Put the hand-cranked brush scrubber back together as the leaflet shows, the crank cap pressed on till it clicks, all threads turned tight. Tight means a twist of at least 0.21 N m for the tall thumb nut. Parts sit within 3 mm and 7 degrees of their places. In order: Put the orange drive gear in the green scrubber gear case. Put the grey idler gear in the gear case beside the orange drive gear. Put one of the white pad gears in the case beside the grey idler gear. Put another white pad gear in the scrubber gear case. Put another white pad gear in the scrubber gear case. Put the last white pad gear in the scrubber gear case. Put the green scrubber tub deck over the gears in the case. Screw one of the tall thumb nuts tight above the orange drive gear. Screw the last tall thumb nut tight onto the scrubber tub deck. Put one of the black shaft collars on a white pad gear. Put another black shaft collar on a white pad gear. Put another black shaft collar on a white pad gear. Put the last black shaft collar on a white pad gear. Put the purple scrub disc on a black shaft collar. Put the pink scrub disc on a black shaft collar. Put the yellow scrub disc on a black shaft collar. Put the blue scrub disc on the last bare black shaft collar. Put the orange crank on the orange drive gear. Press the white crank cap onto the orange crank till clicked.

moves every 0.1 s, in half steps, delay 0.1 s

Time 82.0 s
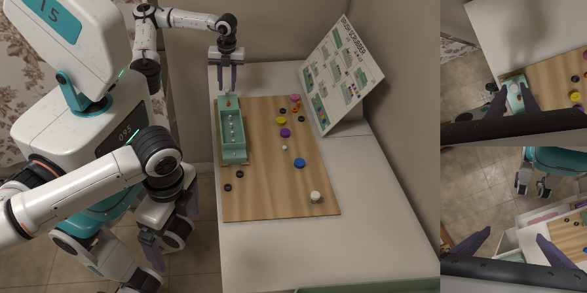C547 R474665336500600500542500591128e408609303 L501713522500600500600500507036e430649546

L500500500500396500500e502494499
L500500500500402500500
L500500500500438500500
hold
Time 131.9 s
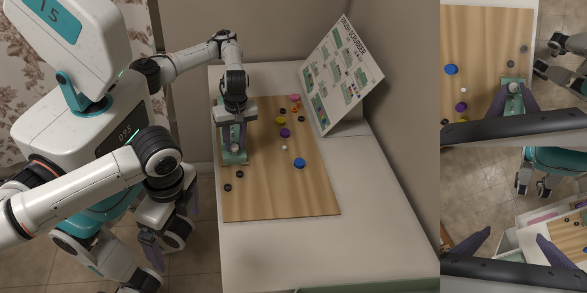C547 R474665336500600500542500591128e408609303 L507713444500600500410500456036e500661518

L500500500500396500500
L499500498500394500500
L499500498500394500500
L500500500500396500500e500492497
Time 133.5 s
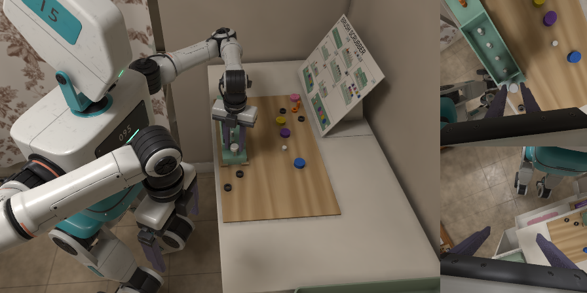C547 R474665336500600500542500591128e408609303 L506713444500600500595500469036e499660518

hold
hold
hold
L500500500500544500500
L500500500500588500500
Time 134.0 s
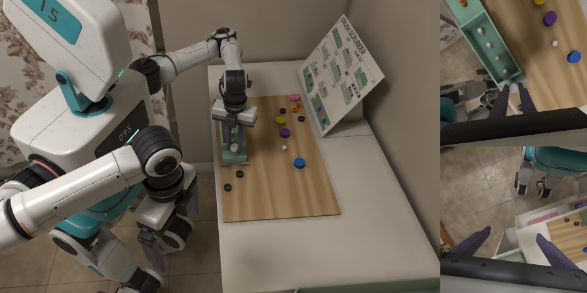C547 R474665336500600500542500591128e408609303 L507713444500600500590500457026e500660518

L500500500500604500500
L500500500500606500500
L500500500500606500500
L500500500500606500500
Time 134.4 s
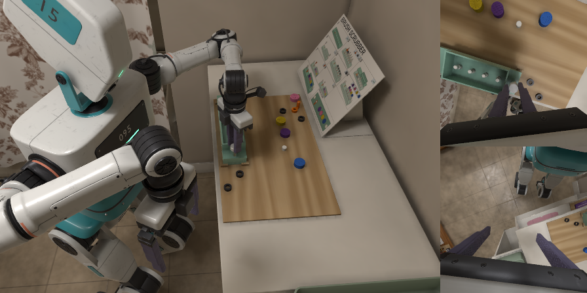C547 R474665336500600500542500591128e408609303 L507713444500600500532500405026e500661518

L500500500500606500500e498496504
L500500500500604500500
L500500500500604500500
L500500500500606500500
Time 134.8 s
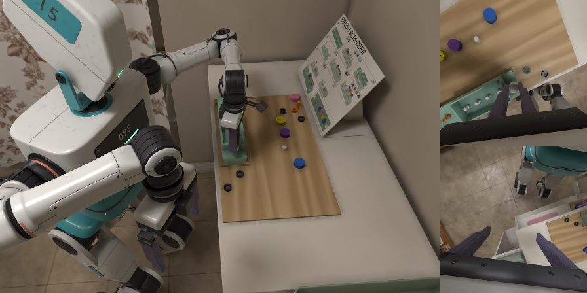C547 R474665336500600500542500591128e408609303 L507713444500600500455500411026e499661518

L500500500501606502500
L500500500501606502500
L500500500500606500500
L500500500498606501500
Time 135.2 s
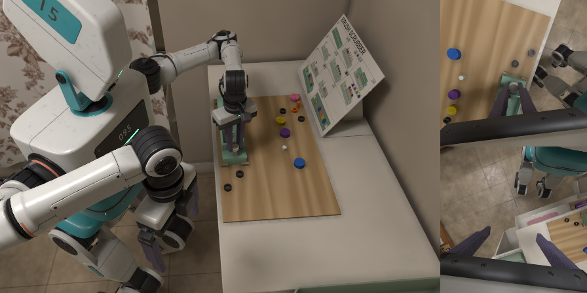C547 R474665336500600500542500591128e408609303 L507713444500600500405500470026e500662517

L500500500498606501500e498498501
L500500500500604500500
L500500500500604500500
L500500500500606500500
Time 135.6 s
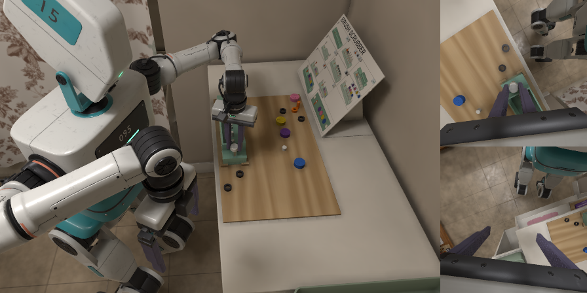C547 R474665336500600500542500591128e408609303 L507713444500600500412500547026e500662518

L500500500500606500500
L500500500501606502500e502494499
L500500500501606502500
L500500500500604500500
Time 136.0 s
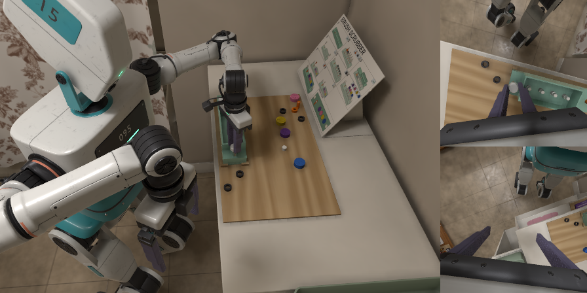C547 R474665336500600500542500591128e408609303 L507713444500600500473500596026e500662518

L500500500500604500500
L500500500500606500500
L500500500500606500500
L500500500500606500500
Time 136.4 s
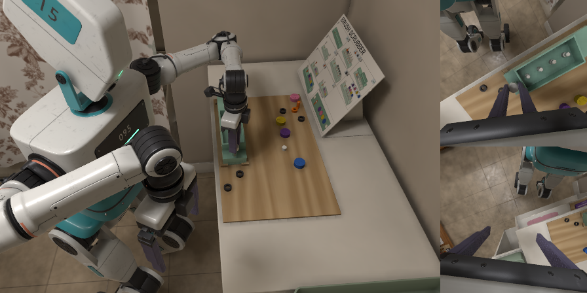C547 R474665336500600500542500591128e408609303 L507713444500600500550500587026e500663517

L500500500500606500500
L500500500500598500510
L500500500500560500500
L500500500500522500500
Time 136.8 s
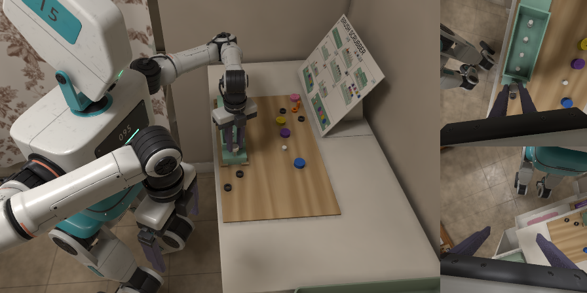C547 R474665336500600500542500591128e408609303 L507713444500600500591500541026e500664517

Le500494500
L500500500500492500500
L500500500500454500500
L498500501500416500500
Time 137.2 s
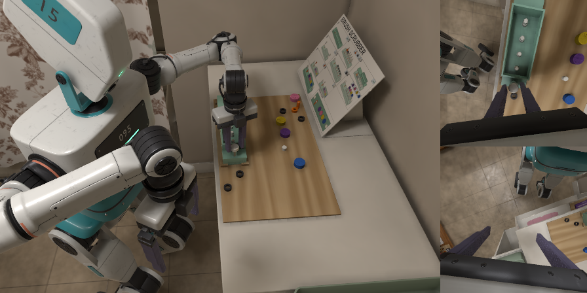C547 R474665336500600500542500591128e408609303 L507713444500600500587500550036e500663517

L498500501500398500500
L500500500500394500500
L500500500501394502500e502494499
L500500500500396500500
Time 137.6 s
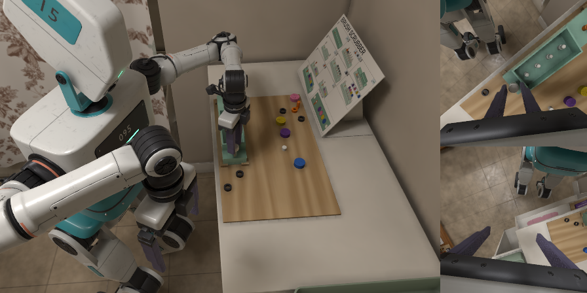C547 R474665336500600500542500591128e408609303 L506713444500600500536500593036e500663517

L500500500500396500500
L500500500500394500500
L500500500500394500500
L500500500500396500500
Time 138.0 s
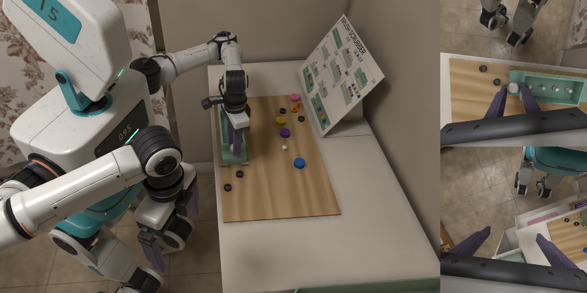C547 R474665336500600500542500591128e408609303 L507713444500600500449500586036e500663517

L500500500500396500500e498490504
L500500500500394500500
L500500500500394500500
L499500498500396500500
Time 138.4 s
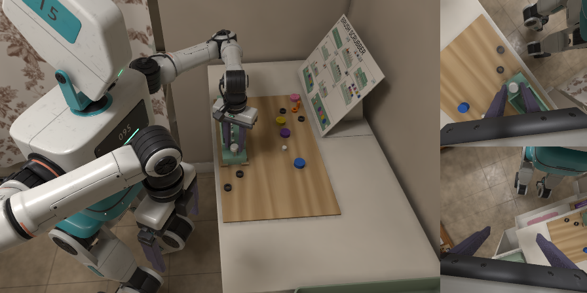C547 R474665336500600500542500591128e408609303 L507713445500600500403500524036e500662517

L500500500499396498500
L500500500499394498500
L500500500500394500500
L500500500500396500500
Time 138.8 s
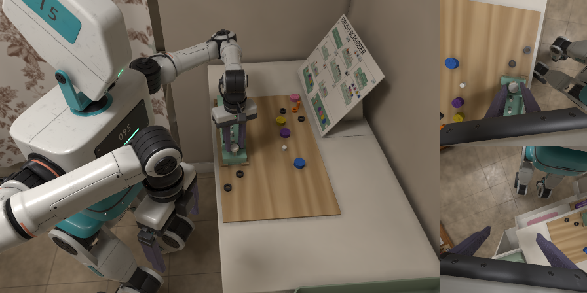C547 R474665336500600500542500591128e408609303 L506713445500600500410500456036e499662518

L500500500500396500500e500494500
L500500500500394500500
L500500500500394500500
L500500500500394500500
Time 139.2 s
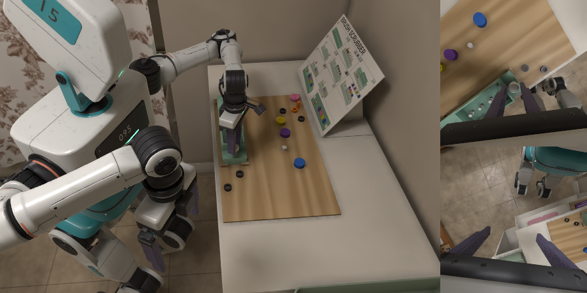C547 R474665336500600500542500591128e408609303 L506713444500600500468500405036e499661518

L500500500500396500500
L500500500500396500500
L500500500500394500500e500492500
L500500500501394502500
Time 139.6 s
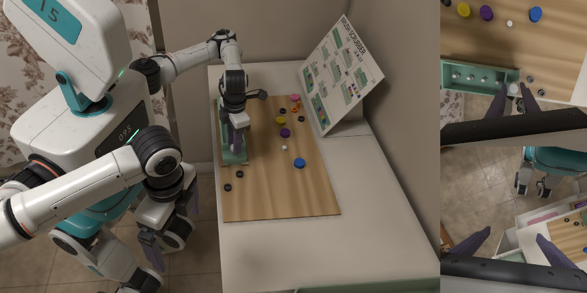C547 R474665336500600500542500591128e408609303 L506713444500600500554500416036e499661518

L500498500501396502500
L500500500500402500500
L500500500500438500500
hold
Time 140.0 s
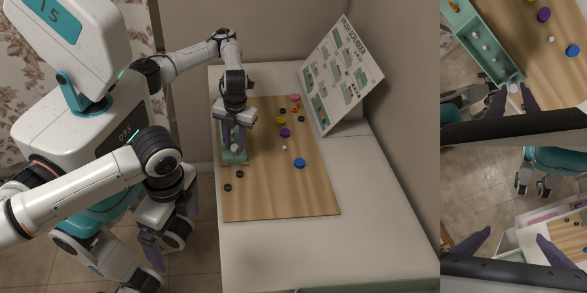C547 R474665336500600500542500591128e408609303 L506713445500600500594500467036e499660518

hold
L500500500500500500464
hold
hold
hold
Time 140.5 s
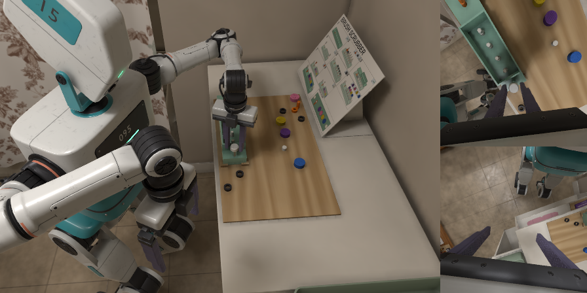C547 R474665336500600500542500591128e408609303 L507713444500600500595500468027e499660518

hold
hold
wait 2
L500500500502544499500
L500502500502590499500
